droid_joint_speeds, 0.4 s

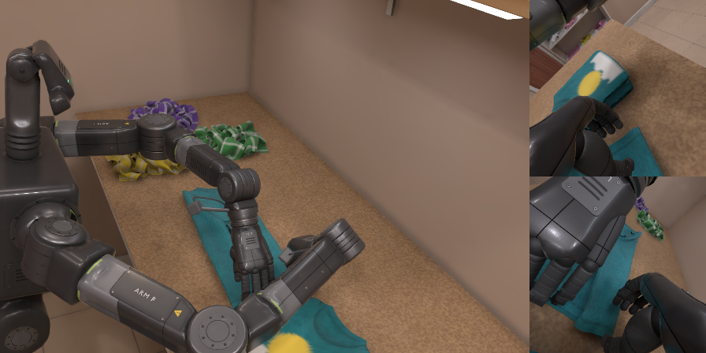R joints 80 57 -60 79 114 -82 -63, 534 -301 47, 1 8 -100, 14 99 8, 44, tips 15 17 124, 21 77 125, 4 76 125, -12 77 122, -28 79 110. L joints 100 -17 -88 64 101 -61 -21, 409 -274 46, 1 7 -100, 15 99 7, 44, tips 15 -17 125, 21 -76 126, 4 -76 125, -13 -77 122, -28 -79 109. Torso joints 183. Base. Camera -13 -1008 844, 45 72 -52, 87 -50 6

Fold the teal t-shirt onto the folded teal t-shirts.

[-0.15, 0.02, 0.03, -0.03, 0.05, 0.09, -0.13, 0.54, 0.000, 0.000, 0.000, 0.000, 0.000, 0.000, 0.000, 0.000, 0.000, 0.000, 0.000, 0.000, 0.000, 0.000, 0.000, -0.10, -0.02, -0.05, -0.03, -0.06, 0.06, -0.03, 0.54, 0.000, 0.000, 0.000, 0.000, 0.000, 0.000, 0.000, 0.000, 0.000, 0.000, 0.000, 0.000, 0.000, 0.000, 0.000, 0.000, 0.000, 0.000, 0.000]
